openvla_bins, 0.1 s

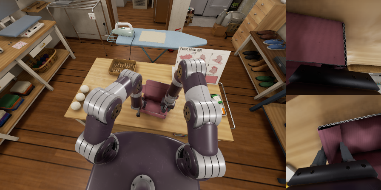R 175 110 884, -3 53 85, -94 -29 15, 43. L -4 52 941, 16 -6 99, -95 -29 13, 14. Base. Camera 845, 0 -54 -84

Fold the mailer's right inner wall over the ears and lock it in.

129 129 129 126 134 125 116 128 128 128 128 128 128 34 128 128 128
